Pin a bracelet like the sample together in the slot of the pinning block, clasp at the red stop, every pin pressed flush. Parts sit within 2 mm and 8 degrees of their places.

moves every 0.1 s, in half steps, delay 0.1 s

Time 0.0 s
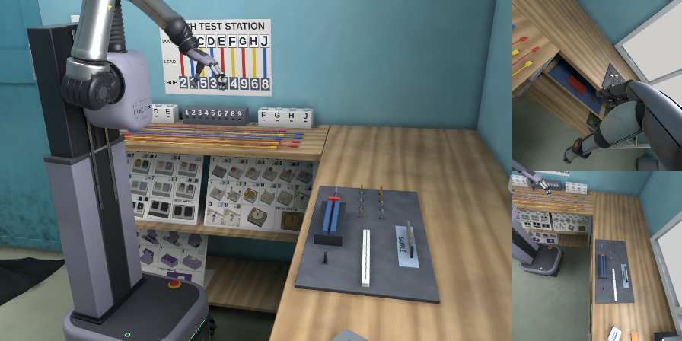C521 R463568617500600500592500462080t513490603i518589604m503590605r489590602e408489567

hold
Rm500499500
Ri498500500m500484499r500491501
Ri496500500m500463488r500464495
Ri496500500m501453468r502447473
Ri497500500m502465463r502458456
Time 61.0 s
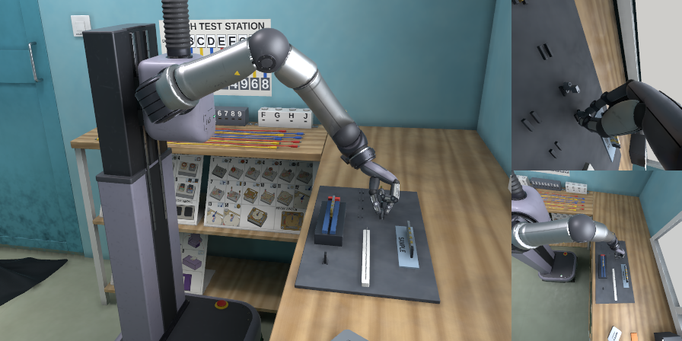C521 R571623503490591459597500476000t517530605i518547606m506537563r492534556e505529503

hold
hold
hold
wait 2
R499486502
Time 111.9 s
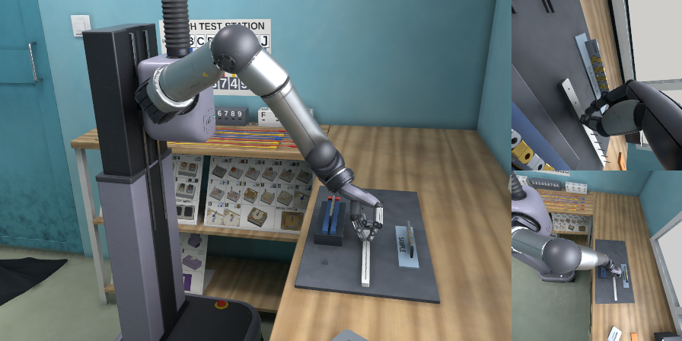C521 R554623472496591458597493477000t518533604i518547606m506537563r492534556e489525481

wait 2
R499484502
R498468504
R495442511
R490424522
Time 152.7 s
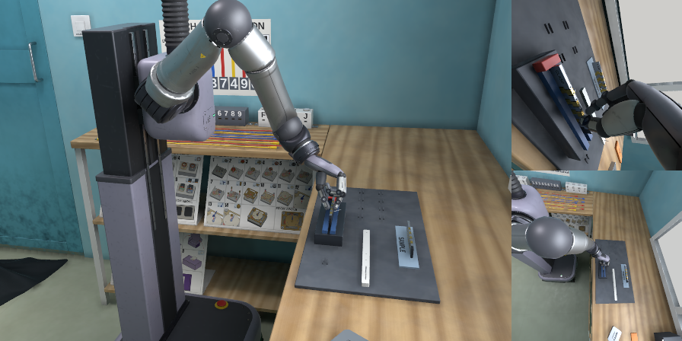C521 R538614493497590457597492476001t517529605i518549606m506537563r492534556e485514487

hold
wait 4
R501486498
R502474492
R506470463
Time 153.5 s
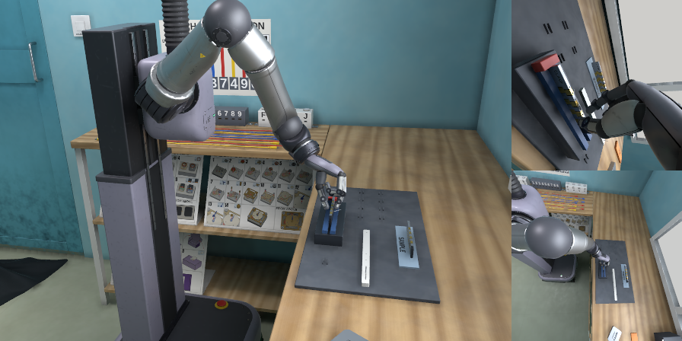C521 R539612492497590457597492476002t517528605i518550606m506537563r492534556e484513486

R511476432
R519484401
R521492382e462504463
R523496372
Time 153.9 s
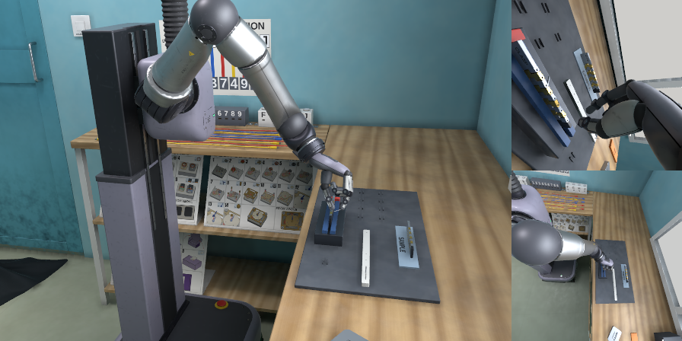C521 R541609479497591458597492476002t517528605i518550606m506537563r492534556e478512481

R523498368
R523498372
R521500378
R519510392
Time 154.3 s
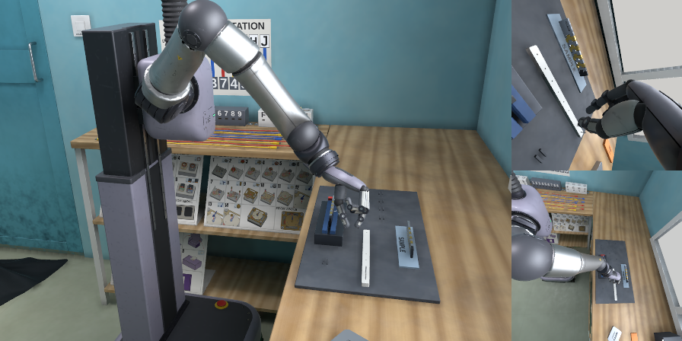C521 R545609458497591458597492476002t517528605i518550606m506537563r492534556e474514476

R516522408
R511540432
R507550457
R504552477
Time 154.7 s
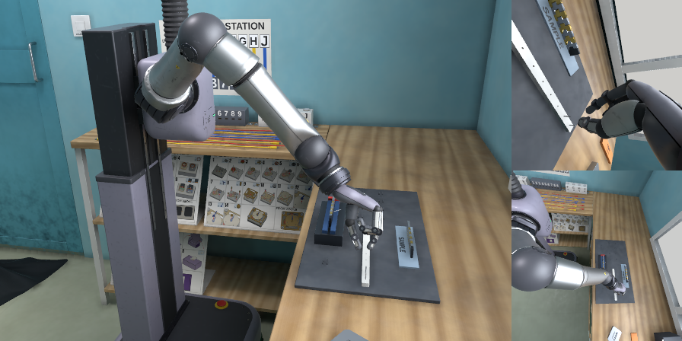C521 R547615445497590458597493476002t517528605i518550606m506537563r492534556e475521472

R502548492
R501536498
R499526502
R499514502
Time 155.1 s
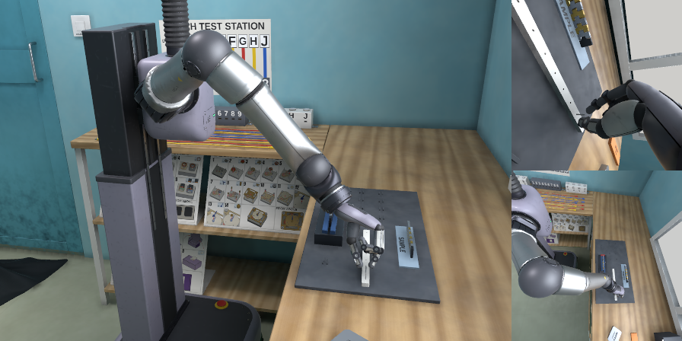C521 R547622444497590457597492476002t517528605i518550606m506537563r492534556e476527469

hold
hold
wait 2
Rt500505499i500497500
hold
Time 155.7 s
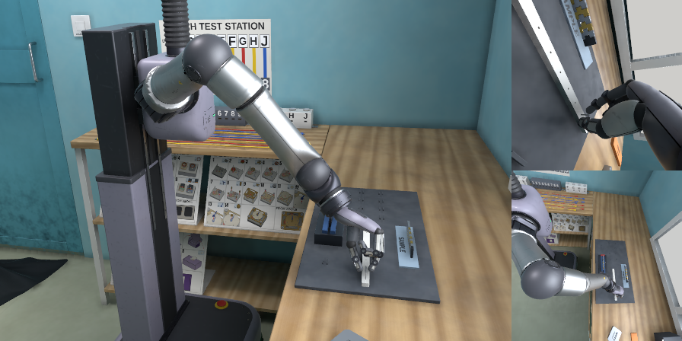C521 R547623444497590457597492476002t517529605i518550606m506537563r492534556e476528469

hold
hold
hold
hold
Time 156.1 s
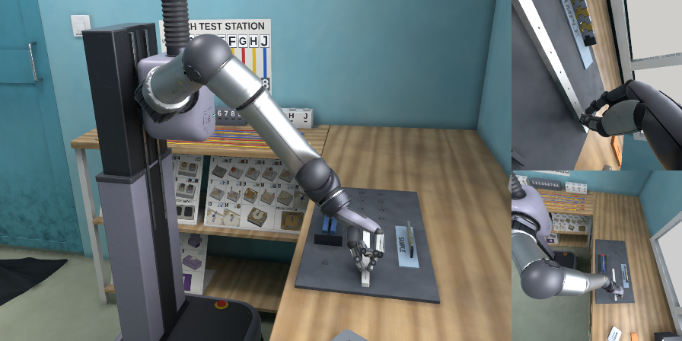C521 R547623444497590457597492476000t517533604i518547606m506537563r492534556e476528469

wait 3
R499484502
R498464504
R498436514e490448526
R494418532e485430537
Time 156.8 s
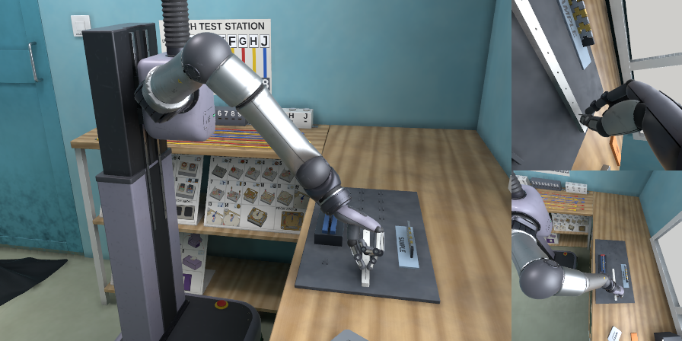C521 R547620444497590457597492476000t517533604i518547606m506537563r492534556e475524470

R487424567e485428542
R479440598
R473466622
R470484634
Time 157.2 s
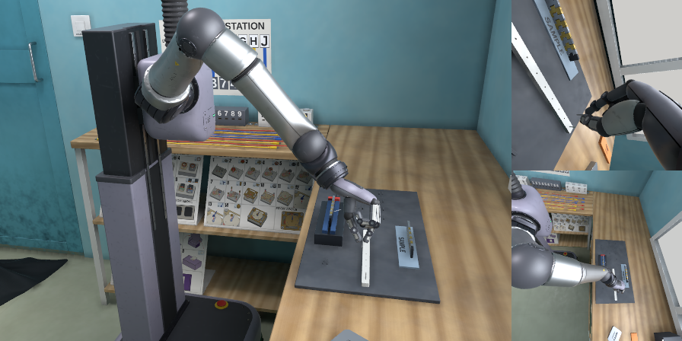C521 R545609455497590457597492477000t517533604i518547606m506537563r492534556e473514476

R471494632
R473498626
R475500612
R479502598
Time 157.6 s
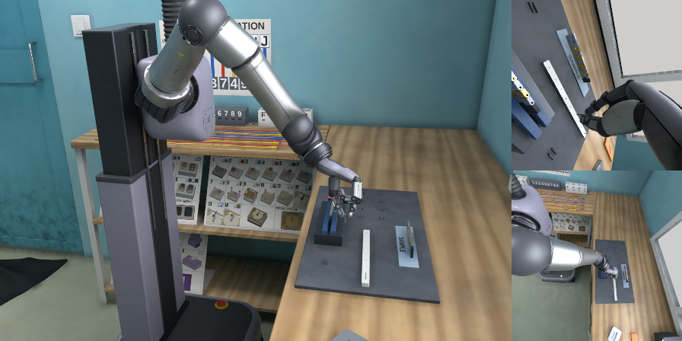C521 R541607475497590457597492476000t517533604i518547606m506537563r492534556e476511481

R482504582
R485506566
R490510546
R494512528
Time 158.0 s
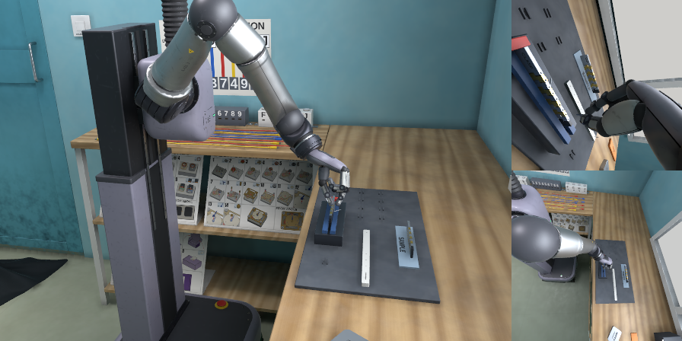C521 R538608488497590457597492476000t517533604i518547606m506537563r492534556e480510485

R498510514
hold
hold
R499500502
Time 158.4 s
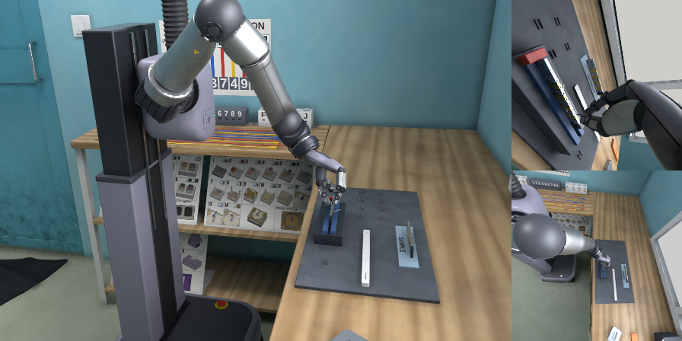C521 R538610490497590457597492476000t517533604i518547606m506537563r492534556e482511486

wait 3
R501500503
hold
R501502503
hold
R499502502
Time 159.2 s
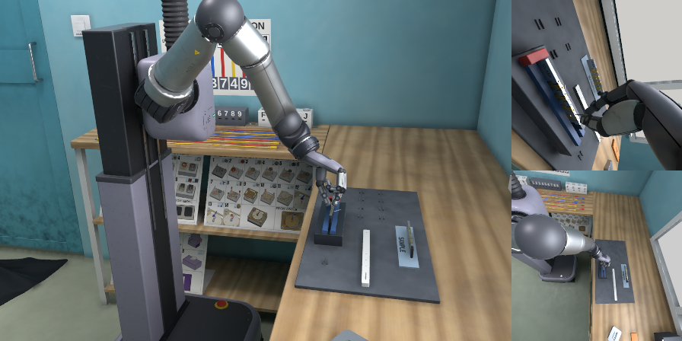C521 R538610490497590457597492476000t517533604i518547606m506537563r492534556e482511486

hold
hold
hold
R499504502
R499506502
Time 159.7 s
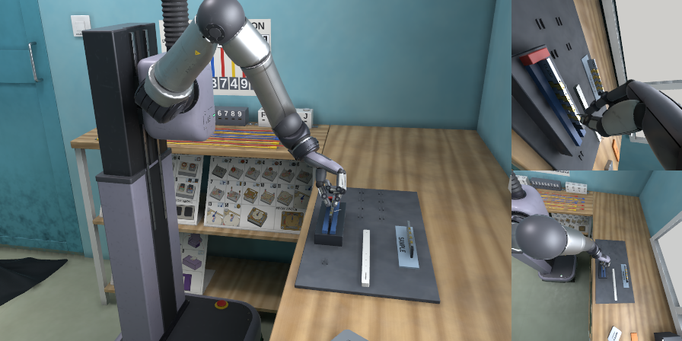C521 R538611490497590457597492476000t517533604i518547606m506537563r492534556e482512486

R499510502
R499510502
R499510502
R501510503
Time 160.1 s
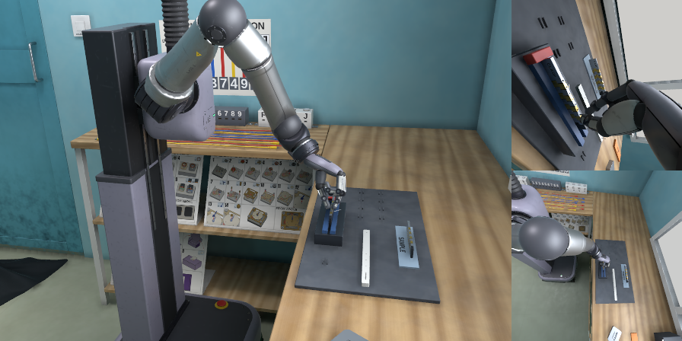C521 R538612490497590457597492476000t517533604i518547606m506537563r492534556e483513485

hold
hold
hold
hold
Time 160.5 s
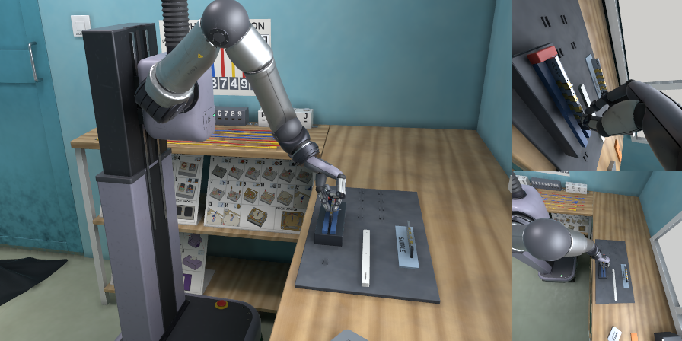C521 R538614490497590457597492476000t517533604i518547606m506537563r492534556e484514485

hold
Rt500495501i500503500
hold
hold
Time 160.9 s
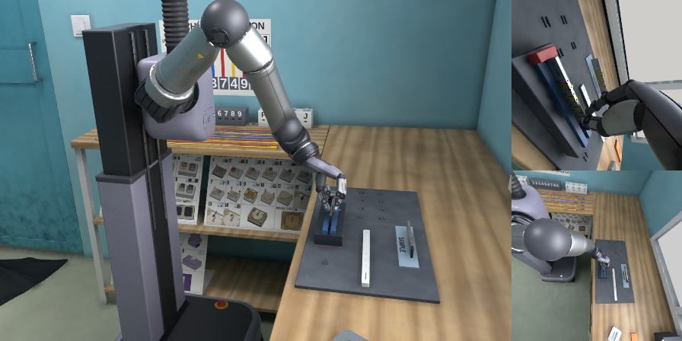C521 R538614490497590457597492476000t517531605i518548606m506537563r492534556e484514485

hold
hold
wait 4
R499486497
R501474489
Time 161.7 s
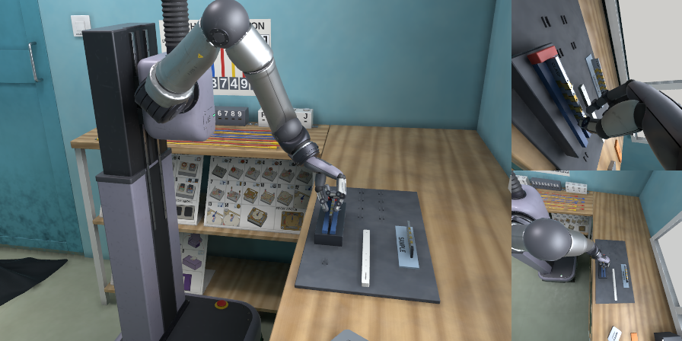C521 R538613490497590457597492476002t517528605i518550606m506537563r492534556e484513485

R505470460
R511474428
R517484396
R520492375e459506464
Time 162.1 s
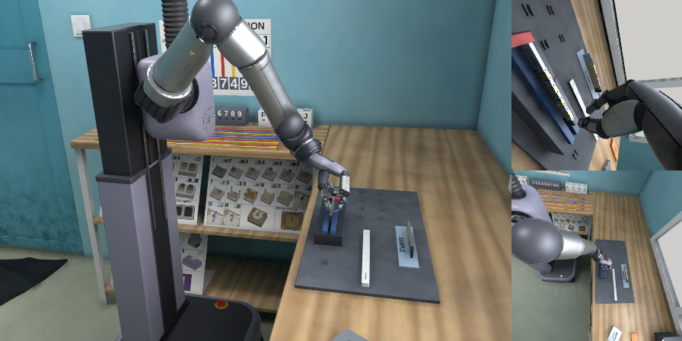C521 R539609481497590457597492476002t517528605i518550606m506537563r492534556e478511482

R522496365
R521498362
R519498366
R519498372
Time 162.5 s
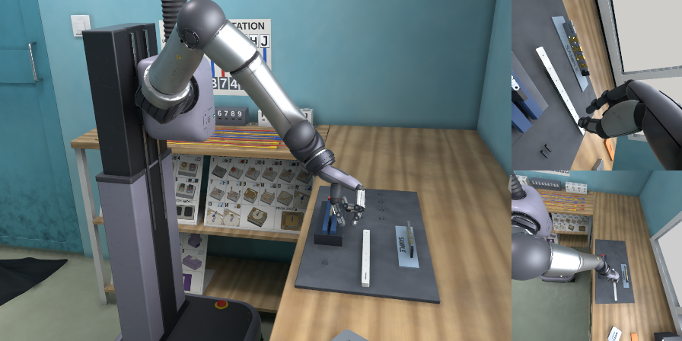C521 R543609459497591458597492476002t517528605i518550606m506537563r492534556e473514476

R517508385
R514520401
R510536425
R505550450
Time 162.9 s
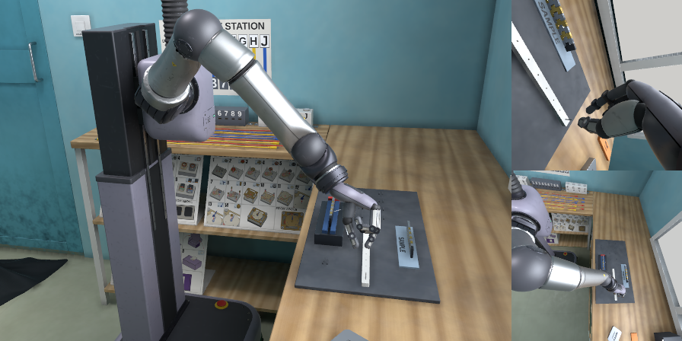C521 R546612442497590458597492477002t517528605i518550606m506537563r492534556e473519472

R503554475
R501550489
R499538497
R500528500
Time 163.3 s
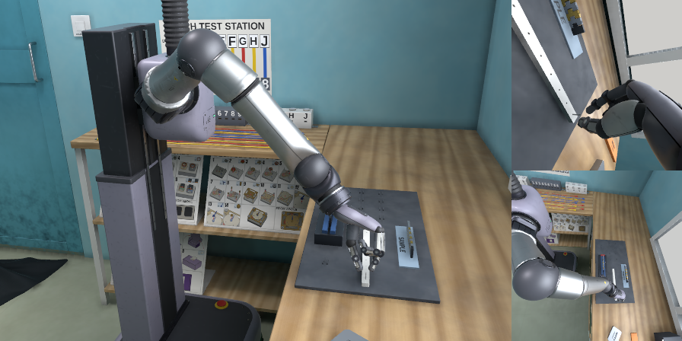C521 R546620438497590457597492476002t517528605i518550606m506537563r492534556e474527468

R499516502
hold
hold
hold
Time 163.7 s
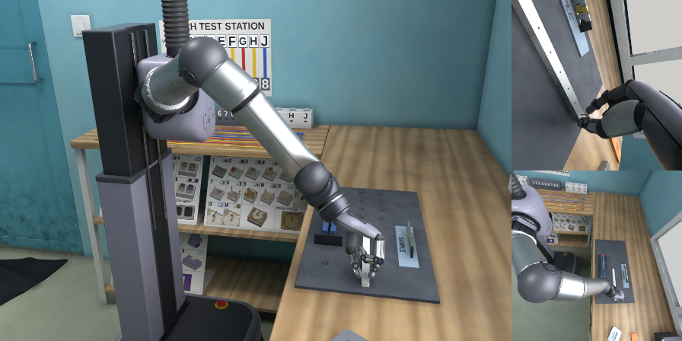C521 R546623438497590457597492476002t517528605i518550606m506537563r492534556e474529467

hold
Rt500506499i500497500
hold
hold
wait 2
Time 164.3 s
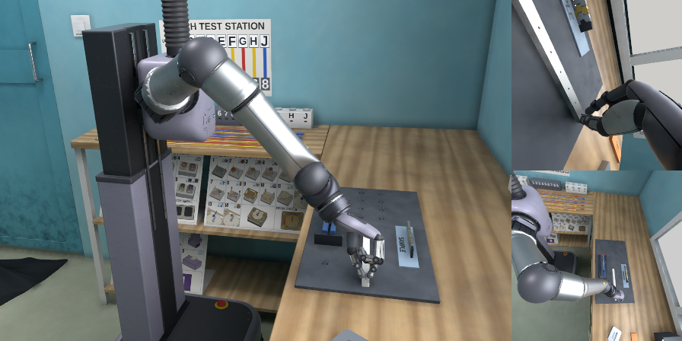C521 R546623438497590457597492476000t517534604i518547606m506537563r492534556e474529467

hold
hold
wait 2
R499486502e503486508
R500470504
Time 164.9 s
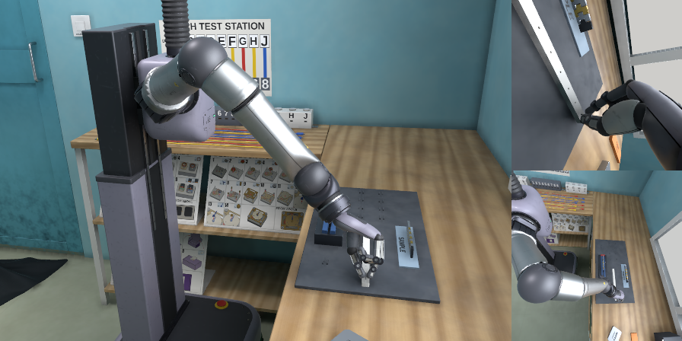C521 R546622438497590457597492476000t517534604i518547606m506537563r492534556e474528467

R498444510
R496426523
R490424550
R485434581
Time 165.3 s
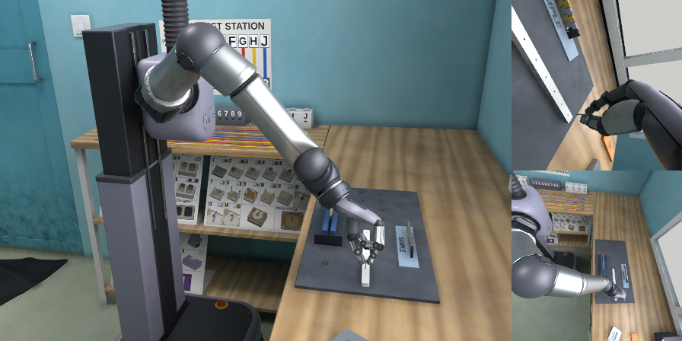C521 R546613441497590457597492477000t517534604i518547606m506537563r492534556e473520471

R480456607e491446538
R477476622
R477490628
R478498626
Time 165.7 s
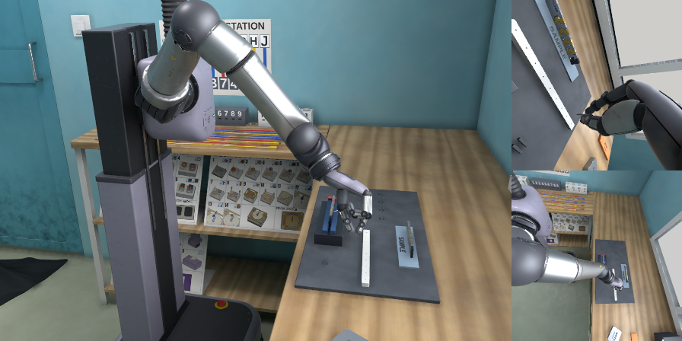C521 R542607459497590457597492476000t517534604i518547606m506537563r492534556e472512477

R478500620
R481500610
R482500597
R483502585
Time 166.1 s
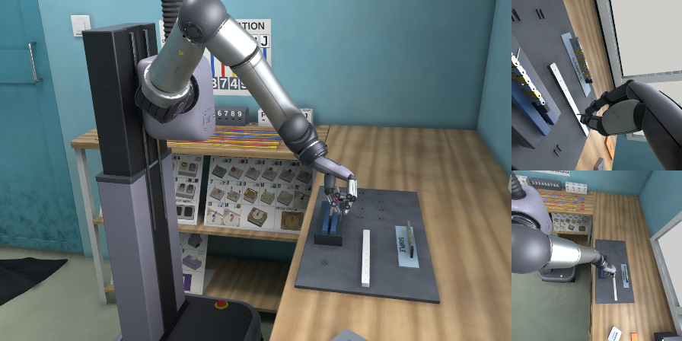C521 R539607477497590457597492476000t517534604i518547606m506537563r492534556e475510481

R485504570
R489506557
R493510539
R496512523
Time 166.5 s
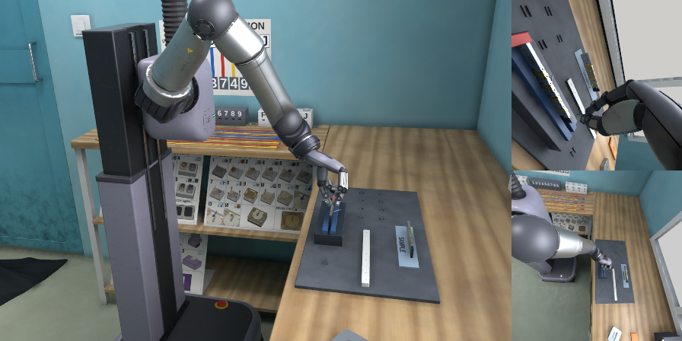C521 R538608487497590457597492476000t517534604i518547606m506537563r492534556e479510485

R498512510
hold
hold
hold
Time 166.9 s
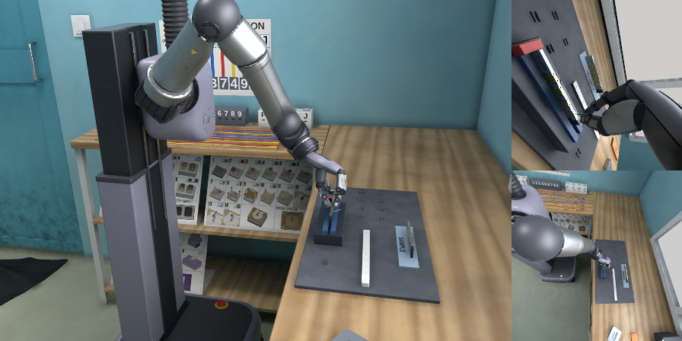C521 R537610488497590457597492476000t517534604i518547606m506537563r492534556e480511485

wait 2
R501500503
hold
R501502503
hold
R499502502
hold
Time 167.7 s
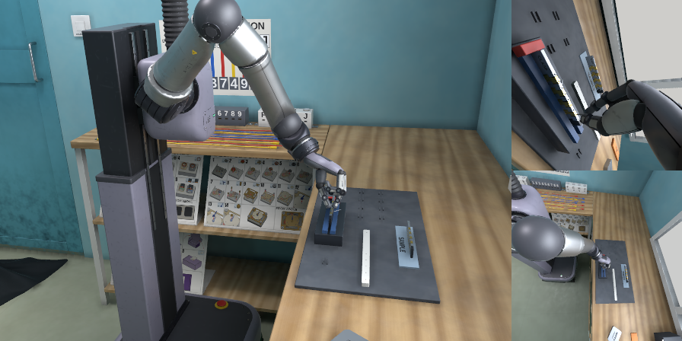C521 R538611488497590457597492476000t517534604i518547606m506537563r492534556e481511485

hold
hold
R501502503
R501506503
R501510503
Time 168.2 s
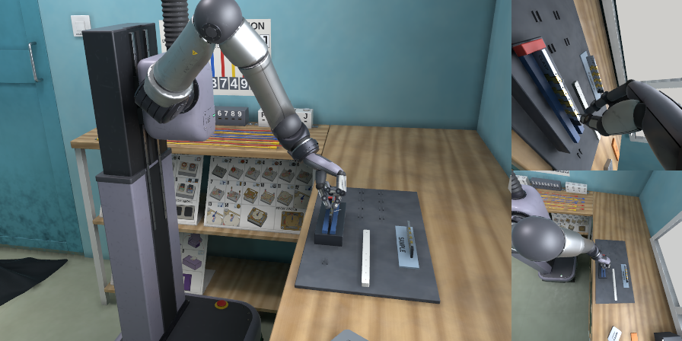C521 R537611488497590457597492476000t517534604i518547606m506537563r492534556e481512485

R499510502
R499510502
R499510502
hold
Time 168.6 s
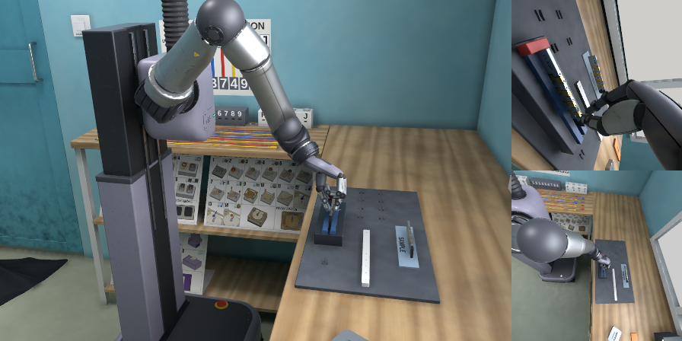C521 R537613488497590457597492476000t517534604i518547606m506537563r492534556e483513484

hold
hold
hold
Rt500494501i500503500
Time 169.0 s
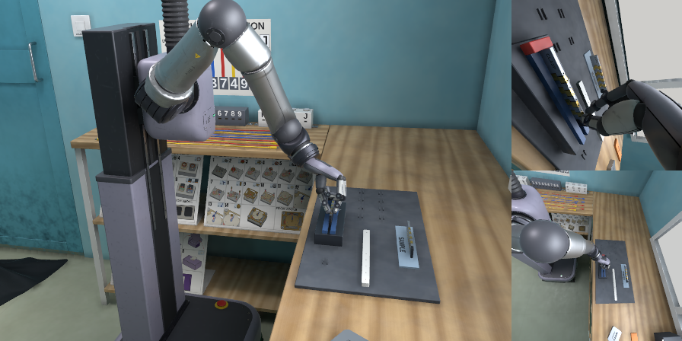C521 R538614488497590457597492476000t517534604i518547606m506537563r492534556e483513484

hold
hold
hold
hold
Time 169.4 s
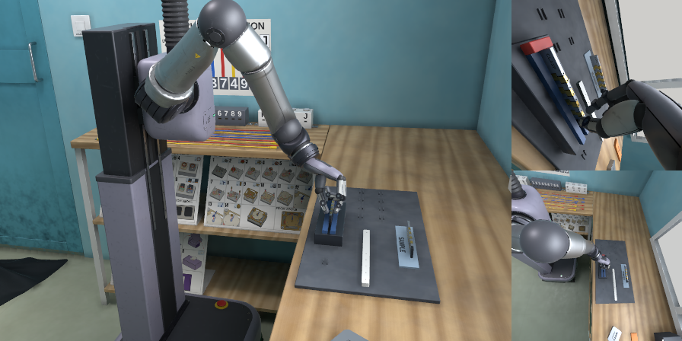C521 R538614488497590457597492476003t517528605i518550606m506537563r492534556e483513484

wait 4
R499484502
R499468502
R499454502
R499448502
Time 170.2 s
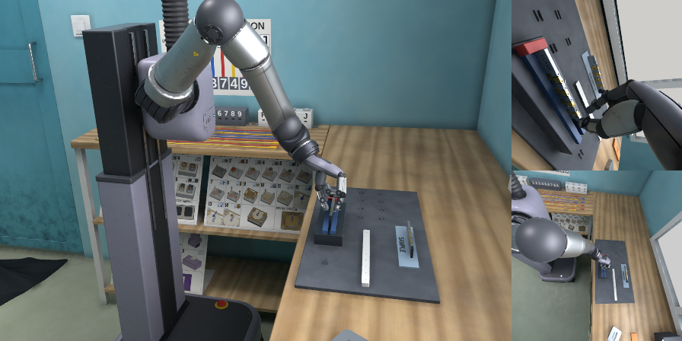C521 R538610488497590457597492476003t517528605i518550606m506537563r492534556e480511485

R499460502
hold
hold
R501496503
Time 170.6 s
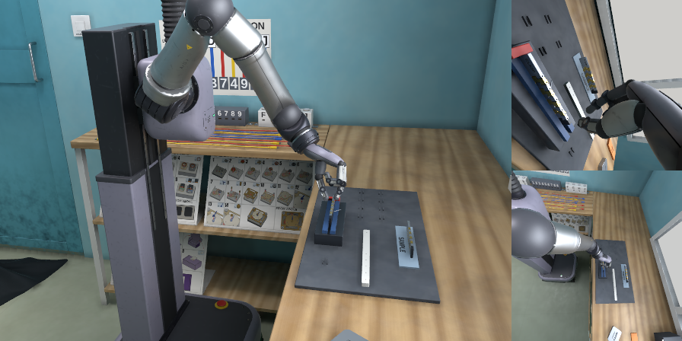C521 R537605488497590457597492477003t517528605i518550606m506537563r492534556e477508486

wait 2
Rt500499500i500502500
Rt499491501i499511502
Rt498477501i498525501
Rt496468499i496532498
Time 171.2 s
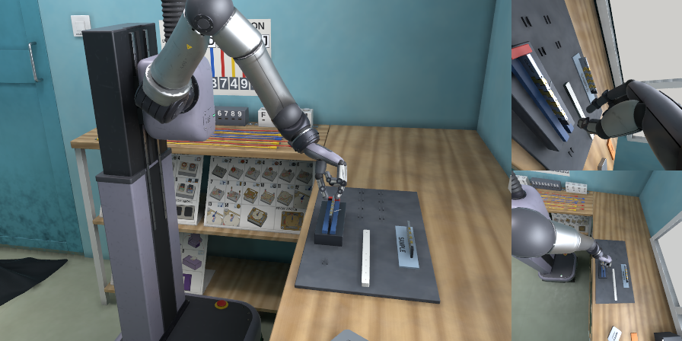C521 R538605488497590457597492476011t517523606i517557607m506537563r492534556e477507486

Rt497471497i496527496
hold
hold
hold
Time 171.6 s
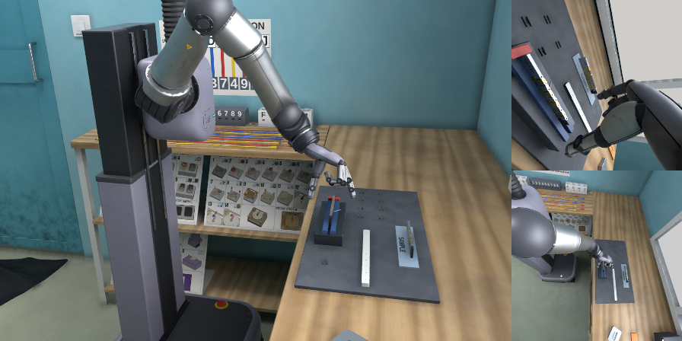C521 R538605488497590457597492476058t513492604i513588604m506537563r492534556e477507486

hold
R501498503503486503500t500503501i500496501
R504498506504472506500t500509499i500488497
R505498509507460510500t500513494i500484490
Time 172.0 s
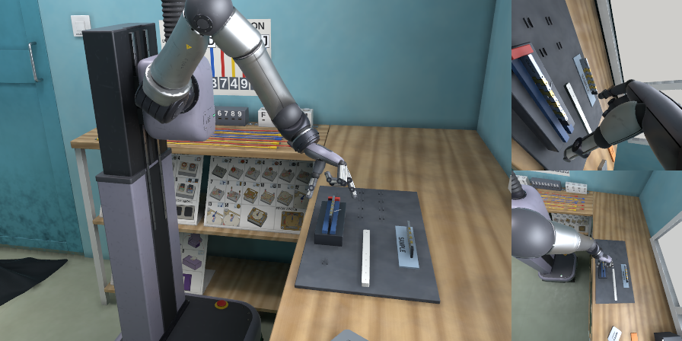C521 R538605488498591458598494482053t513494604i513583604m506537563r492534556e476507485

R505500509507456510500t500513489i500486487
R507498510507454510500t500511488i500490491
R507498510507454510500t500511491i501490496e476494491
R507498510508454510500t500511496i501490499e480492495
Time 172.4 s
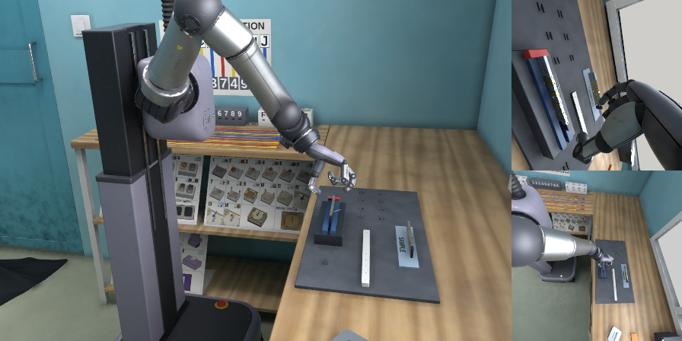C521 R539605490503592462600500507028t513511592i513565592m506537563r492534556e471507482

R507498510508454510500t501509499i502488500e485492500
R505500509508454510500t501511500i501492500e492492503
R507500510508454510500t501508500i500495500
R508500510507454510500i500497500
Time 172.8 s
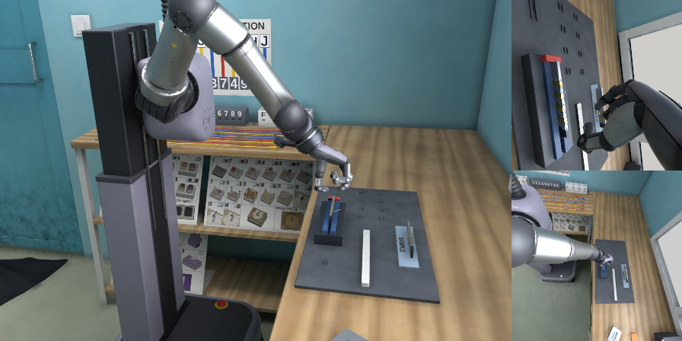C521 R540605491507594467595504532010t514523591i515554592m506537563r492534556e470505483

R508502512507454510500t500501500i500499500
R509504515507454510500t500499498i501493497m500500499r500500499
R509504515508454510500t500499500i500499500m499500500
R510504516508454510500t500502499i500498499e530500525
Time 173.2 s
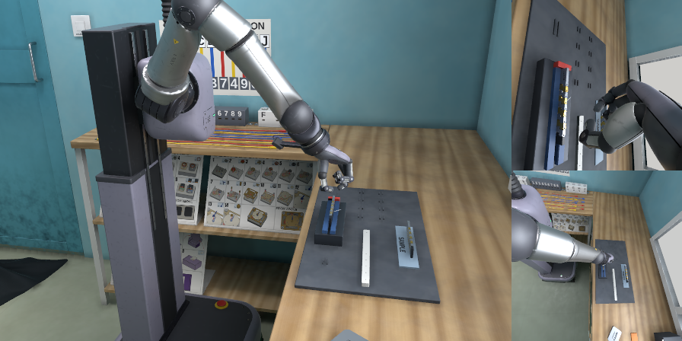C521 R542606493509596473583507555006t514524590i515550591m505537562r492534555e472505485

R510504516508454510500t501508497i501494497m500500498r500500498e536502527
R510504516509454509500t500501499i500499500m501500500r500500501e539506526
R510504516507454508500t500504499i500497499m500500499r500500499e538510522
R510506516507454510500t500498502i499505502m500500501r500500501e542514524
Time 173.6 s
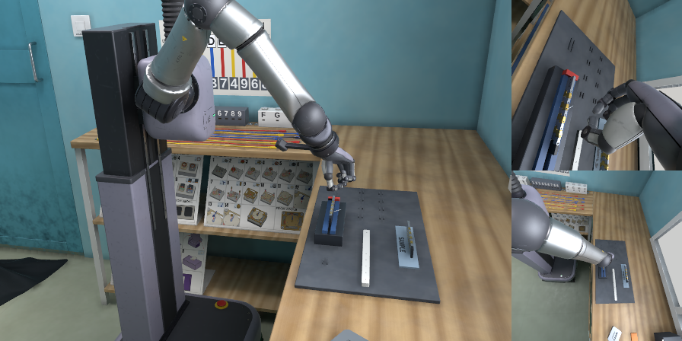C521 R543607495510598480566508575001t515528589i516548590m506536561r492534555e478505489

R510506516507454510500e545516527
R508508512508454510500m500500501e547520528
R503510508508454510500e547524526
R502514505508454510500
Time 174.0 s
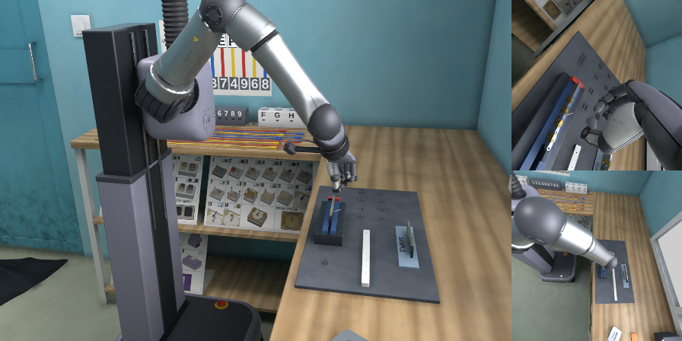C521 R545608497509599487544508590004t515527590i515552591m505536562r492534555e485508494

R500514504507454510500e544532518
R500514504507454510500e546536519
R502514505507454510500e546538523
R502514505508454510500e547542526
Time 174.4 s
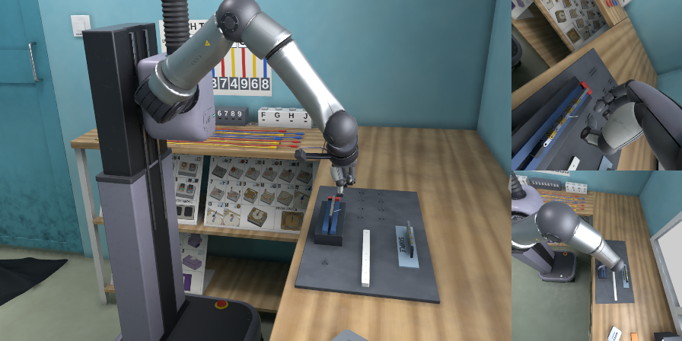C521 R545611498506600493519506598004t515527590i515552591m505536562r492534555e493514497

R502516505508454510500e547544528
R502514505508454510500e545546527
R502516505507456510500e539546520
R502520505504468506500e531540514
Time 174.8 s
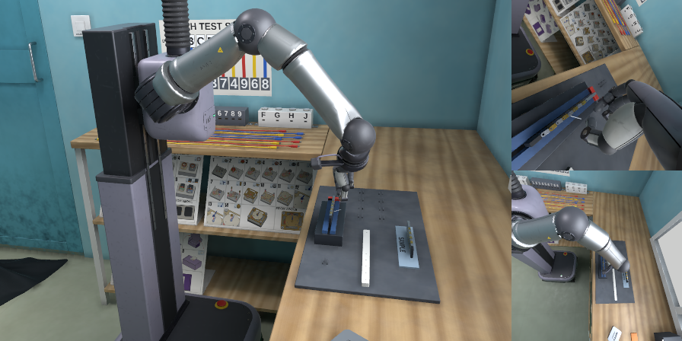C521 R545613499501600499493501600004t515527590i515552591m505536562r492534555e500521501

R500524504e522532510
R499520502e514520508
R499510502500498500500
hold
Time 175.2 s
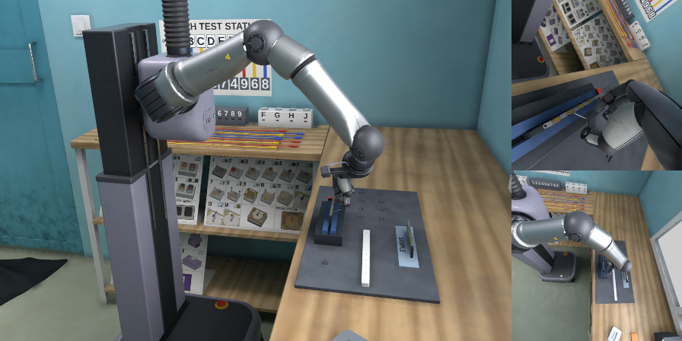C521 R545617499500600500485500599004t515527590i515552591m505536562r492534555e503525502

hold
hold
R495500502
R493502501
R495504502
